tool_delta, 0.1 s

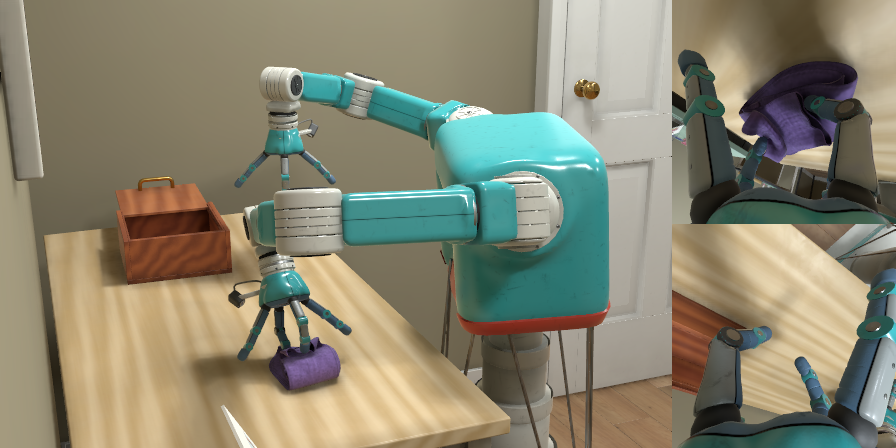R -114 489 1835, 0 100 0, 7 0 -100, 41, tips 0 -27 123, 96 0 108, 0 27 123, -96 0 108. L -78 640 1378, 22 87 -44, -38 49 78, 60, tips 0 38 123, 92 0 112, 0 -36 122, -95 0 109. Base. Camera 680, -1 30 96, 100 2 0

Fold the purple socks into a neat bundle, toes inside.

R500500500500500500499t500499500i500500500m500500500r500500500 L500500499499499500498t500499500i504500496m500500500r499500499 B500500500
